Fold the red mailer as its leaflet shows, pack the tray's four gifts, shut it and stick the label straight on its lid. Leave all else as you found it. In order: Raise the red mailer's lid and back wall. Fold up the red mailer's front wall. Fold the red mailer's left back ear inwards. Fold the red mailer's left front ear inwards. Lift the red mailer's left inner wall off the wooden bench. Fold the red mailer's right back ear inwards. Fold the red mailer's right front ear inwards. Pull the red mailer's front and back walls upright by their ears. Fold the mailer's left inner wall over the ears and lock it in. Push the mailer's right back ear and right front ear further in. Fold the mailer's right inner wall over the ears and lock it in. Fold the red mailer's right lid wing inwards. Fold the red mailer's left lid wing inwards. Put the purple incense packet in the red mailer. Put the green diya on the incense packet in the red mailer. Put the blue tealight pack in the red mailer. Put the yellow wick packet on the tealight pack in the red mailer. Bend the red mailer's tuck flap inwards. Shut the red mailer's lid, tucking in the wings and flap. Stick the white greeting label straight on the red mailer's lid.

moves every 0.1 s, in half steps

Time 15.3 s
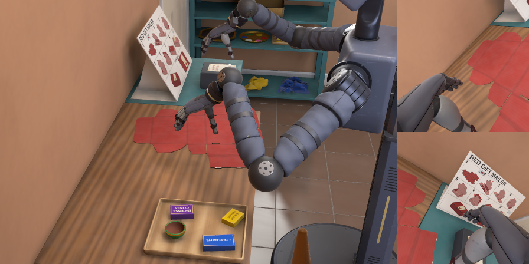C531 R520692723500600500406500535096t515488623i521606624m504606625r487607622l472604602e602685751 L501708608500600500594500465096t515512623i521394624m504394625r488393622l472396602e546700534

hold
R500496500 L500496500
R500484500e500484500 L500484500e500484500
R500468500e500468500 L500468500e501468498
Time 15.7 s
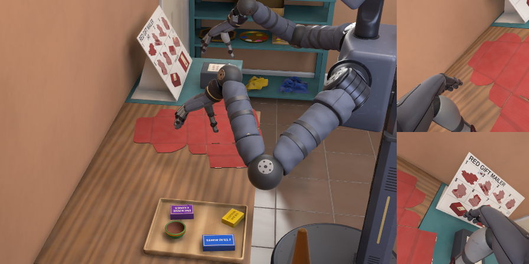C531 R519690723500600500406500535096t515488623i521606624m504606625r487607622l472604602e602684751 L501705608500600500594500465096t515512623i521394624m504394625r488393622l472396602e546699534

R502456501e500458500 L501456498e500458500
R503448500e497454500 L501450498e496456502
R500452500e497456500 L500452500e496458502
R498462499e498462499 L500460500e499462502
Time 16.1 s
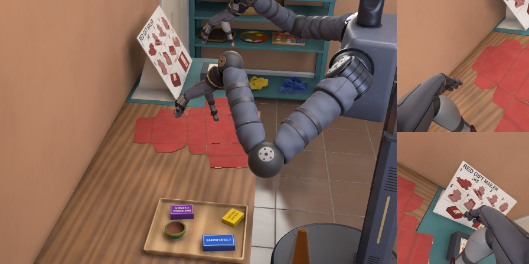C531 R520679723500600500406500535096t515488623i521606624m504606625r487607622l472604602e602674751 L501695608500600500594500465096t515512623i521394624m504394625r488393622l472396602e545689534

R500464500e500464500 L500464500e500462500
R500464500e500464500 L502464501e500462500
R500464500e502464501 L500464500e500462500
R501464498e500464500 L500464500e500464500
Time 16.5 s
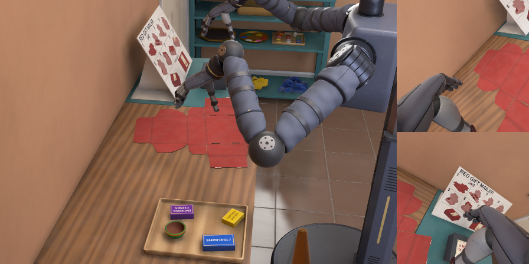C531 R520671723500600500406500535096t515488623i521606624m504606625r487607622l472604602e602666751 L501687608500600500594500465096t515512623i521394624m504394625r488393622l472396602e545681534

R500464500e502464501 L500466500e502466501
R500464500e503464500 L500464500e503464500
R502472501e504466501 L500470500e505462497
R501484498e504478501 L500484500e505476497
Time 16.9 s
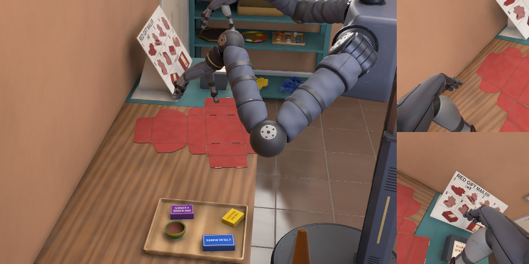C531 R520664723500600500406500535096t515488623i521606624m504606625r487607622l472604602e602658751 L501680608500600500594500465096t515512623i521394624m504394625r488393622l472396602e546673534

R500496500
L500500500
hold
hold
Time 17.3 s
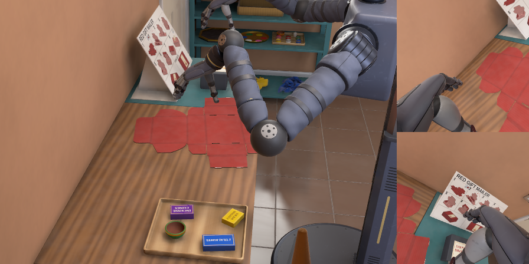C531 R519664723500600500406500535096t515488623i521606624m504606625r487607622l472604602e602657751 L501680608500600500594500465096t515512623i521394624m504394625r488393622l472396602e546672534

hold
B498500506
B493500520
B487500539
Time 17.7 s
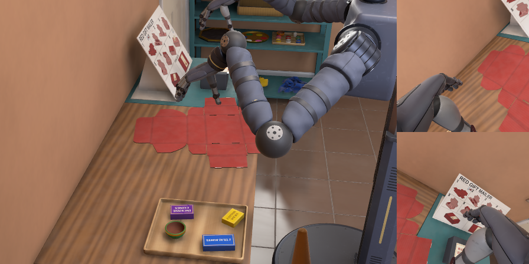C531 R517665718500600500405500531096t515488623i521606624m504606625r487607622l472604602e601657749 L503680603500600500595500469096t515512623i521394624m504394625r488393622l472396602e550672531

R503496493 L503498493 B482499552
B480499557
R502496494 L504498495 B482499552
B486499540
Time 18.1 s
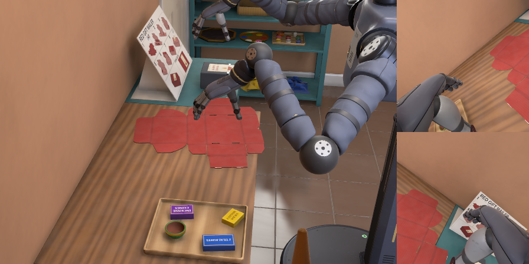C531 R512664693500600500401500515096t515488623i521606624m504606625r487607622l472604602e588657739 L517679577500600500599500485096t515512623i521394624m504394625r488393622l472396602e574672515

R497504507 B492500522
L497500507
R498502509 L495500506
R499500504
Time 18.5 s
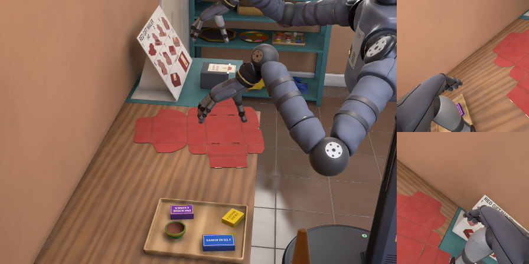C531 R511664691500600500401500513096t515488623i521606624m504606625r487607622l472604602e586657736 L519680575500600500599500487096t515512623i521394624m504394625r488393622l472396602e580672512

hold
hold
L503500500
hold
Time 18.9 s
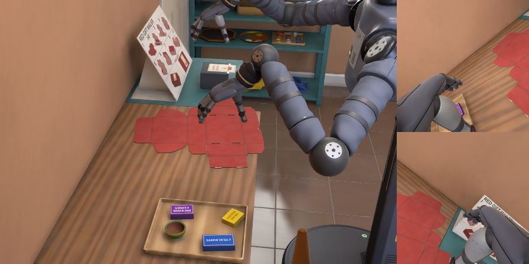C531 R512664691500600500401500513096t515488623i521606624m504606625r487607622l472604602e586657736 L519680575500600500599500487096t515512623i521394624m504394625r488393622l472396602e580672512

hold
hold
hold
Lm500501500
Li498500500m500515500r500508501l500501501
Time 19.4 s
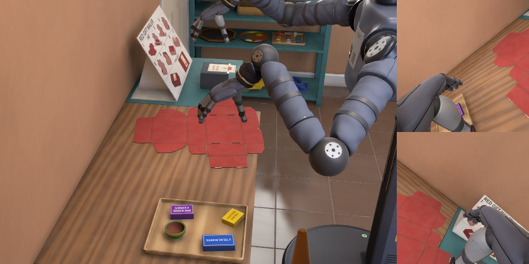C531 R512664691500600500401500513096t515488623i521606624m504606625r487607622l472604602e586657736 L519680575500600500599500487096t515512623i521394624m504394625r488393622l472396602e580672512

Li496500500m500547485r500538496l502520507
Li495500500m501555465r502563471l505552498
Lm502541453r502553450l507562471
Li498500500m502517465r502526452l505540452
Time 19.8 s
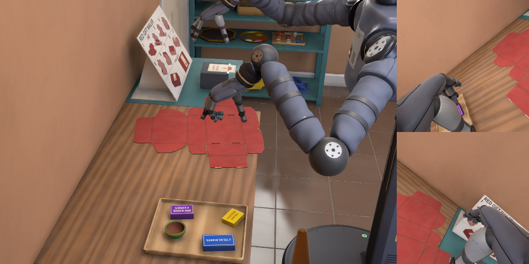C531 R512664691500600500401500513096t515488623i521606624m504606625r487607622l472604602e586657736 L519680575500600500599500487074t515512623i516395624m505452592r489456594l477449599e580672512

Lr501504473l502513462
Lm501501495l500500483
Lm500500498
Lr500500499l501500498
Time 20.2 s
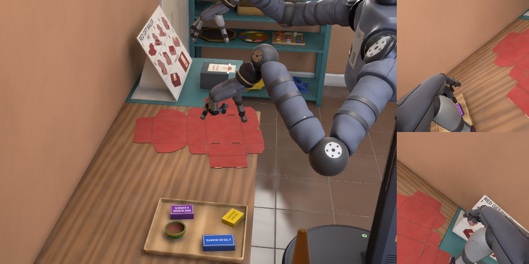C531 R512664691500600500401500513096t515488623i521606624m504606625r487607622l472604602e586657736 L519680575500600500599500487072t515512623i515394624m506456574r490460567l478462561e580672512

Ri501500500r500492501l500499501
Ri502500500m501500500r500462496l502480507 Ll500499499
Rm502500500r502437471l505448498
Ri502500500m502500500r502447450l507438471
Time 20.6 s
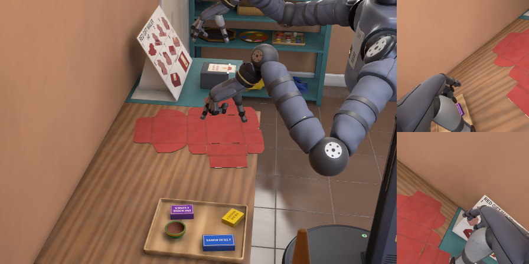C531 R512664691500600500401500513096t515488623i523605624m505606625r488552605l475565607e586657736 L519680575500600500599500487072t515512623i515394624m506456574r490460566l478461560e580672512

Rr502475452l505460452
Rr501496473l502487464
Rl500500483
hold
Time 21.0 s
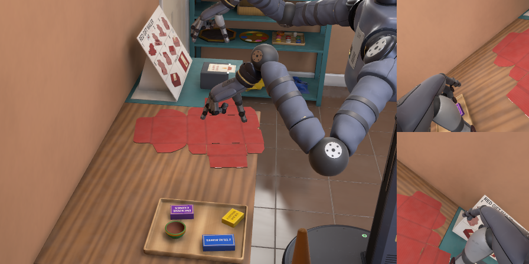C531 R512664691500600500401500513096t515488623i524605624m506606625r490540567l478538562e586657736 L519680575500600500599500487072t515512623i515394624m506456574r490460566l478461560e580672512

R504520508500498497500t500503501i500497501m500499500r500500499l501501497 L498516519500498497500t500492502i500508502
R507558523499494494500t500507502i500495502m500496501r500500497l501500497 L491544549501494496500t500488501i500511501
R508586535499492494500t500501500i500499500m500498500r500500499l500500499 L487562574499492494500t500488501i500512501
R507594539499490494500 L486568581498492493500t500490498i500511494
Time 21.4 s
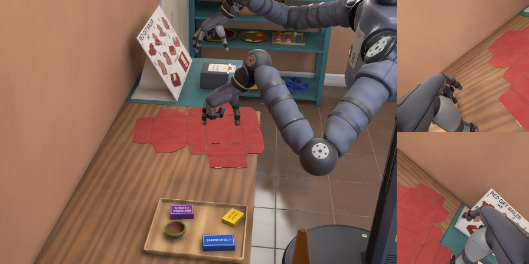C531 R513678696504600500400504508095t515492624i524601626m506604626r490540565l479539559e592661739 L517690586504600500600496492053t515500625i515408625m506456574r490460566l478461560e576677520

R508592538499490494500t500497499 L486568581499490494500t500491493i500513487
R511590534501492493500 L488570578499490494500t500488486i500512483
R511590534499492492500 L488570575501492493500t500489485i500507490
R510592536499490492500 L487568577501492493500t500496491i501503495
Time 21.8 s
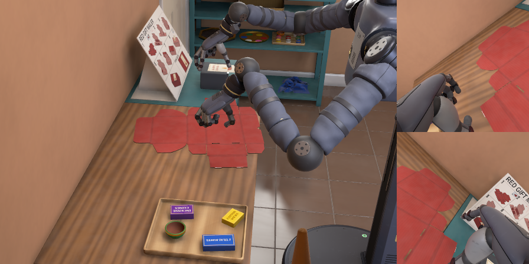C531 R516698704510600500400510501096t515489623i524600626m506604625r490540566l478539560e601668743 L515705604510600500600490499031t516485610i516422609m506456574r490460566l478461560e571685536

R506592531499492494500 L488572570499492494500t500499497i500499500
R502594522500496497500 L489580552500494497500t500496500i501504499m500500499r500500499l501500499
R498594512501498498500e515524494 L491590531501496498500t500497498i500501499m500501500r500499500l501500500
R494596501500498500500e507526488 L491596511t500495499i500504499m500500499r500500499l500500499
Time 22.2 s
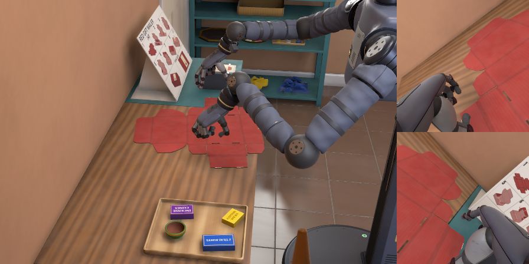C531 R516719708512599500401512497096t515489623i524600626m506604625r490540566l478539560e607673743 L512724614513599500599487503027t516482608i516424608m506457574r490460566l479461559e572691547

R494574498 L493578499t501489496i501510496m500500497r500500497l500500498
R498534499 L497538497t500501499i500499500m500500501r500500501l500500501
R500506500 Lr500500501l500500501
Lm500500502
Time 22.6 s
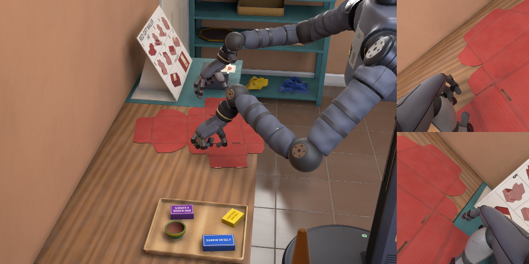C531 R515727708512599500401512497096t515489623i524600626m506604625r490540566l478539560e607676742 L511732614512599500599488503026t516481607i516425608m506457574r490460566l478461560e575694547

hold
hold
hold
hold
hold
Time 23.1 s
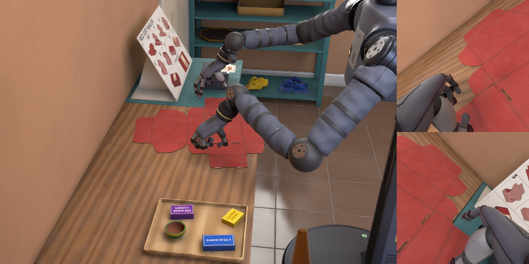C531 R515726708512599500401512497096t515489623i524600626m506604625r490540566l478539560e607676741 L511732614512599501599488503028t516483607i516424608m506456574r490460566l478461560e575694547

hold
R502524501 L500526503
R502548501 L500548503e507506503
R503544500 L503542505
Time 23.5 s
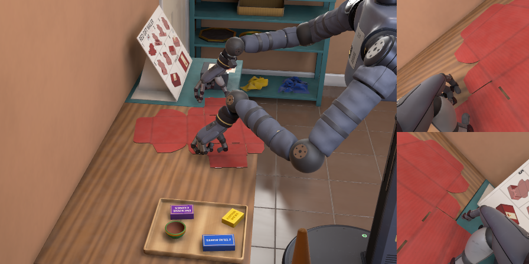C531 R515733708512599500401512497096t515489623i524600626m506604625r490540566l478539560e608678741 L512738614512599500599488503028t516483607i516424608m506456574r490460566l478461560e576695548

R507524498 L505522504
R512508492 L512510507
R516502490 L515502510
R515500491 L512498510
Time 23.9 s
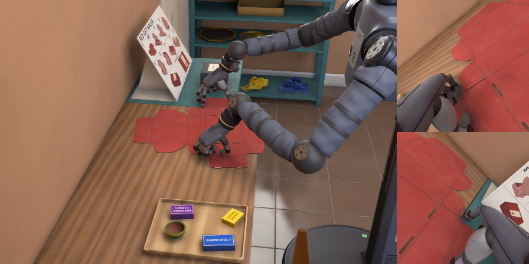C531 R518735707512599500401512497096t515489623i524600626m506604625r490540566l478539560e609679740 L514740616512599501599488503028t516483607i516424608m506456574r490460566l478461560e577696548

R512500492 L511500506
R510500488500502500500 L505500494500502500500
R510500478500504500500i500505498 L501500480500504500500
R512500469501504498500i500506498 L498500470500504500500
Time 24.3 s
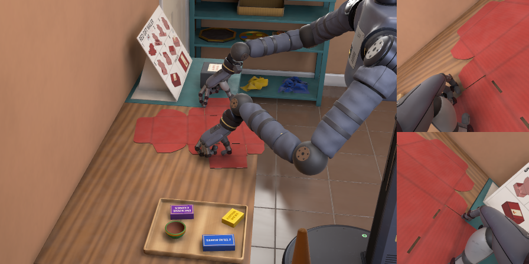C531 R520735703512599500401512499096t515489623i523600626m506604625r490540566l478539560e611680740 L515740614512599500599488501028t516483607i516424608m506456574r490460566l478461560e578696547

R516500464501506498500 L496500466500506500500
R519500461500506500500i501506498 L497500462500506500500
R520502457500506500500i501503499 L499498460500506500500
R521500455500506500500i500501499 L498500458500508500500
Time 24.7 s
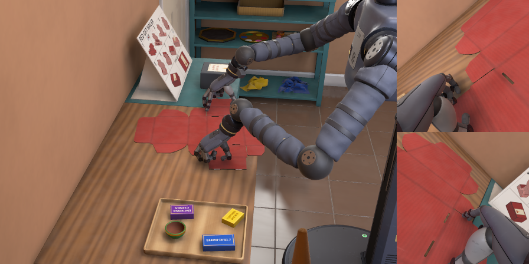C531 R524735694512599500401512504096t515489623i524604625m506605625r490540566l478539560e611683738 L514740605512599500599488496028t516483607i516424608m506456574r490460566l478461560e580694539

R521500455498508499500m501499500 L497500456500508500500
R519500454498508499500i500501500 L498500458500506500500
R520500457500506500500 L497500459500506500500
R518500458500506500500 L497500462500506500500
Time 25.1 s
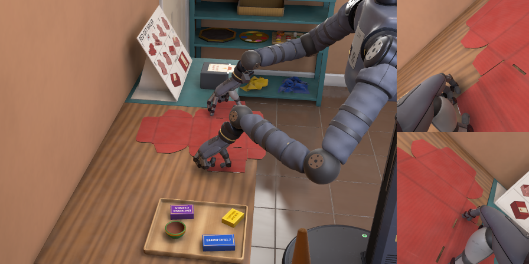C531 R528735684512599499401512509096t515489623i524604625m507605625r490540566l478539560e610686734 L513740596512599499599488491028t516483607i516424608m506456574r490460566l478461560e582692531

R516500464501506498500 L499498466500506500500
R515500469501504498500 L500500472500506500500e504484473
R512500476500504500500 L498500478
R502498488 L495496483500502500500
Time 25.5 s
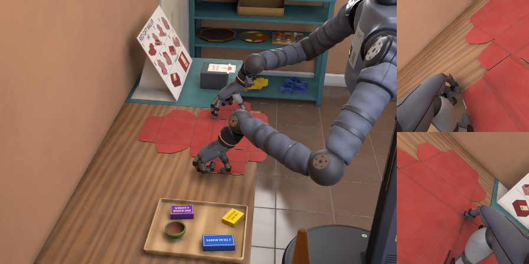C531 R531734678512599498402512513096t515489623i524604625m507605625r490540566l478539560e609689731 L513740590512599499599488488028t516483607i516424608m506456574r490460566l478461560e584689526

R495492503 L492490491
R490474512 L488474493
R490460512e484480513 L488460493
R492470507 L493470497
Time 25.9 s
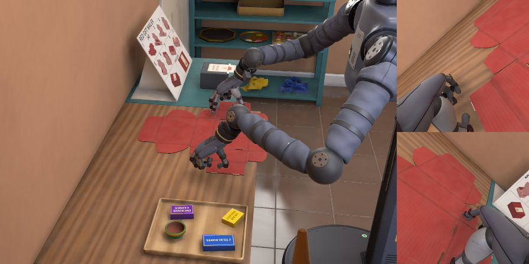C531 R529729680512599498402512513096t515489623i524604625m507604625r490540566l478539560e607687732 L511734588512599499598488487028t516483607i516424608m506456574r490460566l478461560e582687524

hold
hold
hold
L500500500 B503500498
B509500494
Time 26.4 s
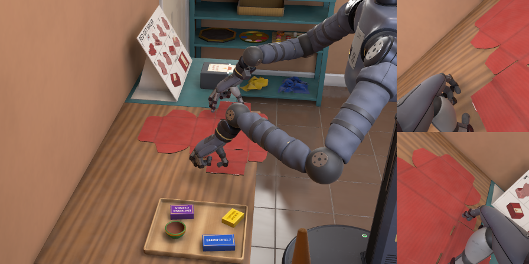C531 R529728680512599498402512513096t515489623i524604625m507604625r490540566l478539560e606686733 L510733589512599499598488487028t516483607i516424608m506456574r490460566l478461560e581687524

B514500491
R497502500 B510500492
hold
hold
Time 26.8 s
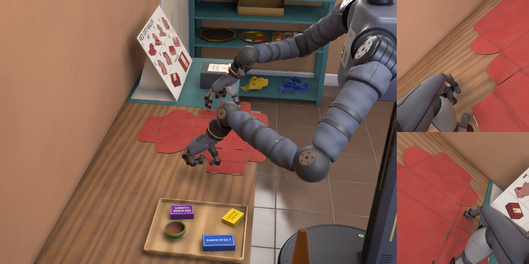C531 R525729683512599498402513515096t515489623i524604625m507604625r490540566l478539560e605687734 L505734592512599498598487485028t516483607i516424608m506456574r490460566l478461560e575687526

hold
hold
hold
hold
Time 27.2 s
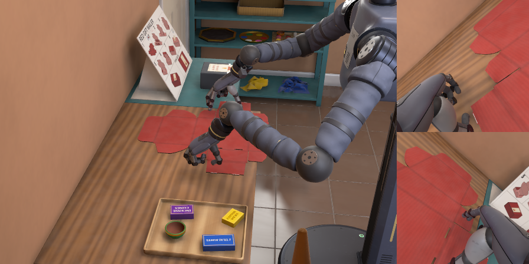C531 R526728683512599498402512515096t515489623i524604625m507604625r490540566l478539560e605686734 L506734592512599498598488485028t516483607i516424608m506456574r490460566l478461560e576687526

hold
hold
hold
R510494498503478513500 L476494537499500494500
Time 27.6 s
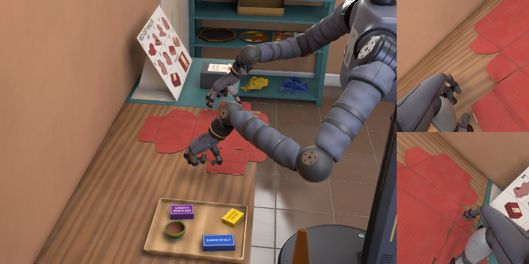C531 R526728683512599498402512515096t515489623i524604625m507604625r490540566l478539560e605686734 L506733591512599498598488485028t516483607i516424608m506456574r490460566l478461560e576687526

R522488495508456525500 L451486574499498492500
R528486497509448530500 L444482589498498490500
R528484497507448529500 L445482587498498490500
R530486491510448529500 L445482584499498492500
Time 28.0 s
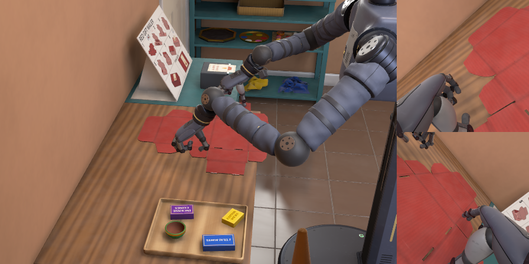C531 R531725682490599505403492479096t515489623i524604625m507604625r490540566l478539560e615682743 L495730609520598497597480487028t516483607i516424608m506456574r490460566l478461560e563686546

R532490482513450528500 L442484579499498492500
R535494469518450525500 L430494559
R538500459522452523500 L417506539500500497500
R539502455524454524500 L420522520
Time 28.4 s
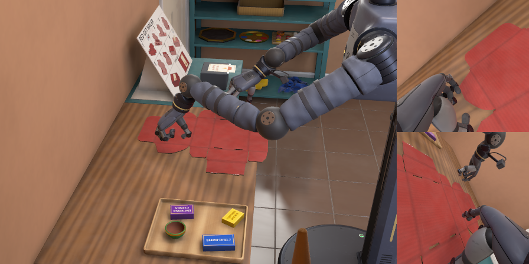C531 R537723676468594511421480442096t515489623i524604625m507604625r490540566l478539560e622678748 L480729623525597497596475487028t516483607i516424608m506456574r490460566l478461560e552678568

R540502453524454524500 L430530508
R541502456525452523500 L458524502
R541502456525452523500
R541502456524452524500
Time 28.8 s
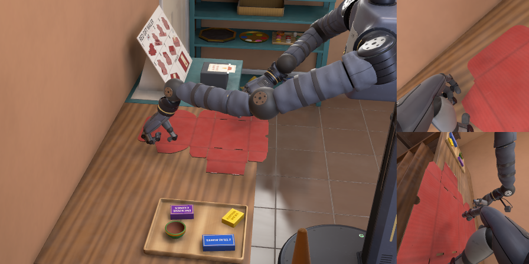C531 R545723666446583513451482414096t515489623i524604625m507604625r490540566l478539560e624677749 L470733624525597497596475487028t516483607i516424608m506456574r490460566l478461560e549671579

R542504454524452524500
R543510453524458524500
R545518447520466526500
R553538437513480528500e532558464
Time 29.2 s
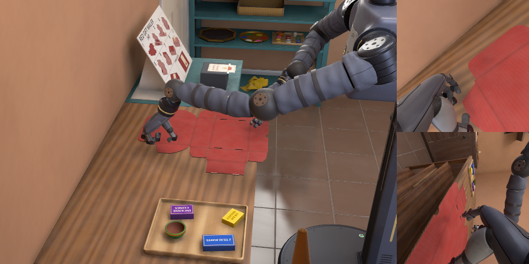C531 R554725655428569507484493402096t515489623i524604625m507604625r490540566l478539560e625680747 L470733624524597497596475487028t516483607i516424608m506456574r490460566l478461560e549671579

R558554431506494531500e562582442
R542544451501500521500e556562453
R515526481
R497520500
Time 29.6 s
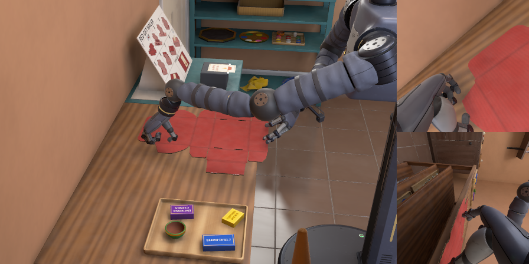C531 R562734645418557506488493401096t515489623i524604625m507604625r490540566l478539560e634692738 L470733624524597497596476487028t516483607i516424608m506456574r490460566l478461560e549671579

R497518503500500500500 L497502500
R499516502
R500516500
R500512500
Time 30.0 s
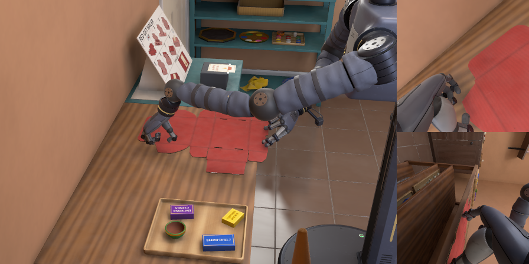C531 R562737645418557506488493401096t513489623i523604625m507604625r490540566l478539560e635693737 L470733624524597497596475487028t516483607i516424608m506456574r490460566l478461560e549671579

R499508502
Rt504501501
Rt505501501i502500500
R499504502
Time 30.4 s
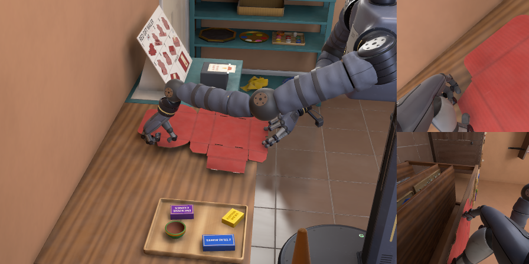C531 R562738645418557506488493401096t512489623i523604625m507604625r490540566l478539560e636693737 L470733624524597497596475487028t516483607i516424608m506456574r490460566l478461560e549671579

Rt506501501
R499508502
R499512502t506502501i502500500
R499512502t507502501
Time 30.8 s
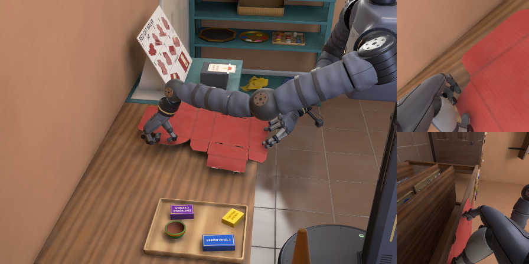C531 R562738645418557506488493401096t512489623i523604625m507604625r490540566l478539560e636694737 L470733624524597497596475488028t516483607i516424608m506456574r490460566l478461560e549671579

hold
Rt508502501
Rt509502501
Lt501500500
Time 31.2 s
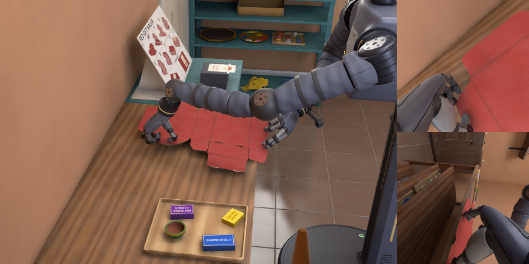C531 R562738645418557507488493401096t512489623i523604625m507604625r490540566l478539560e636694736 L470733624524597497596475488028t516483607i516424608m506456574r490460566l478461560e549671579

Rt510503501 L506502499499500494500
L511502499499500492500
Rt511503501 L516500500499500492500
Ri503499500 L521500496
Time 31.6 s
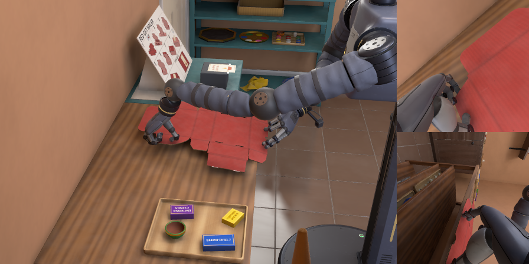C531 R562738645418557507488494401096t513489623i523604625m507604625r490540566l478539560e636694736 L473733624529596497595471488028t516483607i516424608m506456574r490460566l478461560e549671579

Rt512504501 L522500495500500497500
R499504502i502498500 L521500496
R497482503499500502500t512504501i502497501 L511496499501500506500
R490460502i500496501 L507494501501500511500
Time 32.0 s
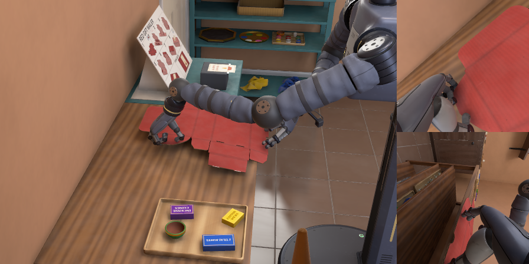C531 R562737645418556507488494401096t519489623i526603625m507604625r490540566l478539560e635693737 L477733623528596497595472488028t516483607i516423608m506456574r490460566l478461560e551676573

R463456501499502507500i499499500 L504490501501500511500
R437466498500502513500t496500500i498502500 L503490500e500500484
R423486497499500514500t492498500 L501492498i500501499
R424506498500500513500t491498500i499502500
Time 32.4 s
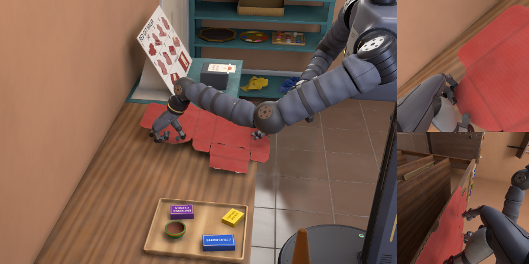C531 R550730645414550507487493401096t520491624i524604625m507604625r490540566l478539560e629693736 L477731623523597497596477488028t517483607i516423608m506456574r490460566l478461560e552677569

R452516500 Li500501499
R482518501500500503500 L500500500
R497520500t499500500
R498522499 Lm500500501
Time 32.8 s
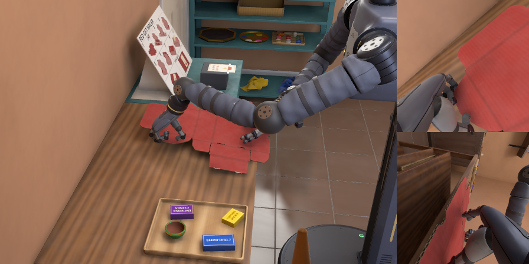C531 R543734645412547508487493401096t515490624i524604625m507604625r490540566l478539560e627696733 L477731623523597497596476488028t517483607i516423607m506457574r490460566l478461560e552677569

R497520500
R496520502
R496514502t502500500
hold
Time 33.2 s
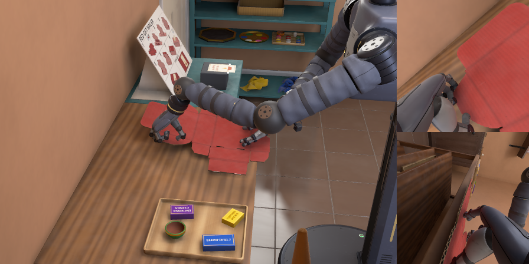C531 R543737645412546508488493401096t512489623i522604625m507604625r490540566l478539560e628697731 L477731623523597497596477488028t517483607i516423607m506457575r490460566l478461560e552677569

Rt504500500 Li500502500
R499506502t505500500i503499500
hold
Rt506501501 Li500502499
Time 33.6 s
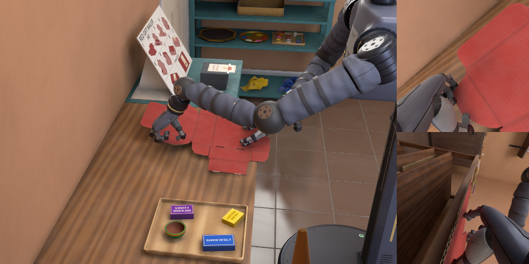C531 R543737645412546508488493401096t512489623i522603625m507604625r490540566l478539560e628697731 L477731623523597497596476488028t517483607i516423608m506457575r490460566l478461560e552677570

Rt507501501
Ri504501500 L507486501500500503500
Rt507502501 L524456499501500511500m500500499
Rt507502501i504502500 L538436495503502515500
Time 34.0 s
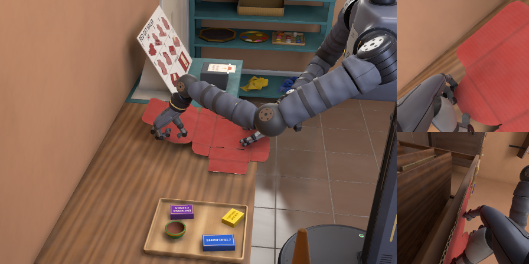C531 R542737645412546507488492401096t513489623i523604625m507604625r490540566l478539560e628697731 L479726623519598497597480488028t516483607i516423608m506456575r490460566l478461560e553678565

Rt507502501 L548436492503508515500
Rt508502501 L546446491503522513500
L537460486502544510500i501504498
L529468483502558504500
